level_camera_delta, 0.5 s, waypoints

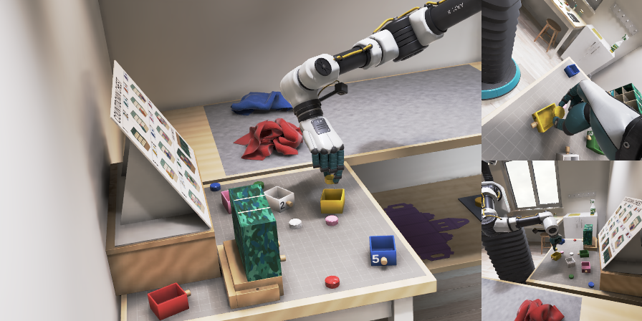R 133 686 1450, 0 100 0, 38 0 -92, 13, tips 15 26 124, 15 65 125, 7 43 69, -10 41 61, -21 40 55. Base. Camera 772, -5 40 92, 99 11 0

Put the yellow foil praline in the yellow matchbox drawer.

R499519502500500500487t500505499i500495499m500500500r500500500l500500500 B500500500
